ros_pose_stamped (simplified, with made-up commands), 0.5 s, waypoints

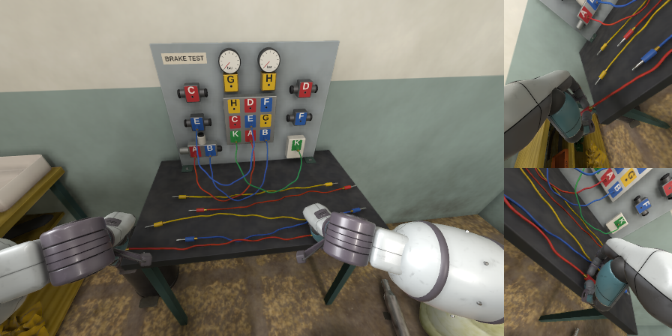R 616 -224 2, 14 -26 -96, 99 13 11, 1, tips 23 41 133, 27 72 135, 9 54 92. L 563 340 46, 1 36 -93, -99 -12 -6, 0, tips 24 -43 133, 27 -71 135, 9 -56 79. Base. Head -3 38. Camera 254 -4 557, 79 -3 -62, -4 -100 0
right_pose: {position: {x: 0.6159, y: -0.2243, z: 0.0016}, orientation: {x: 0.659, y: 0.737, z: -0.052, w: 0.139}}
right_gripper: {position: 0.0015}
right_thumb: {thumb_x: 0.0228, thumb_y: 0.0412, thumb_z: 0.1330}
right_index: {index_x: 0.0269, index_y: 0.0717, index_z: 0.1354}
right_middle: {middle_x: 0.0086, middle_y: 0.0544, middle_z: 0.0925}
left_pose: {position: {x: 0.5633, y: 0.3405, z: 0.0464}, orientation: {x: -0.739, y: 0.648, z: 0.118, w: 0.143}}
left_gripper: {position: 0.0000}
left_thumb: {thumb_x: 0.0243, thumb_y: -0.0429, thumb_z: 0.1332}
left_index: {index_x: 0.0273, index_y: -0.0712, index_z: 0.1352}
left_middle: {middle_x: 0.0088, middle_y: -0.0556, middle_z: 0.0785}
base: {forward: 0.0000, left: 0.0000, turn_left: 0.000}
head: {pan: -0.044, tilt: 0.665}

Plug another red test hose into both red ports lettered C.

right_pose: {position: {x: 0.6160, y: -0.2203, z: 0.0136}, orientation: {x: 0.658, y: 0.738, z: -0.051, w: 0.145}}
right_gripper: {position: 0.0000}
right_thumb: {thumb_x: 0.0250, thumb_y: 0.0521, thumb_z: 0.1284}
right_index: {index_x: 0.0291, index_y: 0.0611, index_z: 0.1299}
right_middle: {middle_x: 0.0086, middle_y: 0.0543, middle_z: 0.0871}
left_pose: {position: {x: 0.5709, y: 0.3321, z: 0.0544}, orientation: {x: -0.721, y: 0.667, z: 0.120, w: 0.146}}
left_thumb: {thumb_x: 0.0251, thumb_y: -0.0474, thumb_z: 0.1316}
left_index: {index_x: 0.0280, index_y: -0.0671, index_z: 0.1331}
left_middle: {middle_x: 0.0088, middle_y: -0.0549, middle_z: 0.0790}
head: {pan: -0.044, tilt: 0.655}
